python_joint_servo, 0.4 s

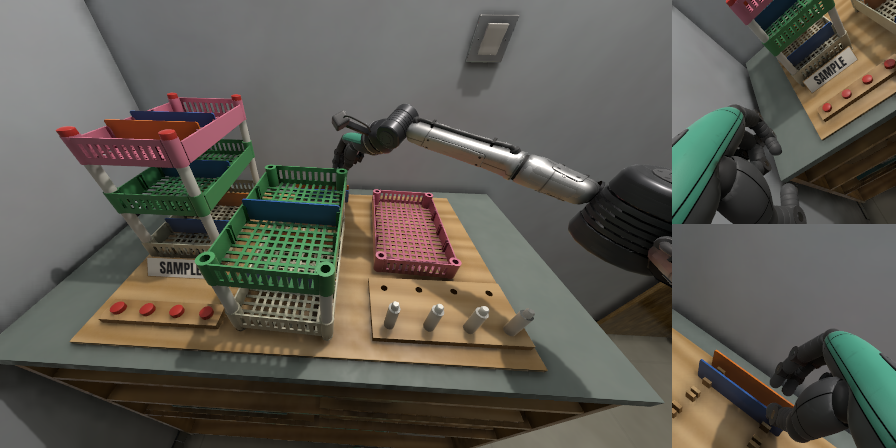R joints 96 36 -84 79 64 -45 51, 699 -79 1020, 20 32 -92, 97 9 24, 14, tips 15 32 124, 24 61 126, 6 61 125, -10 40 66, -21 39 60. L joints 120 134 -67 132 111 -92 -6, 227 445 1112, 0 0 -100, -99 15 0, 19, tips 17 -23 107, 17 -71 107, 7 -44 74, -10 -40 66, -21 -39 60. Torso joints 235. Base. Camera 148 -9 1296, 76 -9 -64, -10 -99 1
right.servo_j([1.674, 0.626, -1.472, 1.385, 1.122, -0.781, 0.887])
right.gripper.move(0.014)
right.move_thumb(0.015, 0.032, 0.124)
right.move_index(0.024, 0.061, 0.126)
right.move_middle(0.006, 0.061, 0.125)
right.move_ring(-0.010, 0.040, 0.066)
right.move_little(-0.021, 0.039, 0.060)
left.servo_j([2.096, 2.335, -1.172, 2.306, 1.933, -1.612, -0.107])
left.gripper.move(0.019)
left.move_thumb(0.017, -0.023, 0.107)
left.move_index(0.017, -0.071, 0.107)
left.move_middle(0.007, -0.044, 0.074)
left.move_ring(-0.010, -0.040, 0.066)
left.move_little(-0.021, -0.039, 0.060)
torso.move(0.235)
base.move(0.000, 0.000, 0.000)

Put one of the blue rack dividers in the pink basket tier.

right.servo_j([1.600, 0.496, -1.485, 1.172, 1.057, -0.794, 1.075])
left.servo_j([2.097, 2.336, -1.169, 2.305, 1.935, -1.614, -0.107])
left.move_index(0.017, -0.071, 0.108)
left.move_middle(0.006, -0.044, 0.074)
torso.move(0.234)
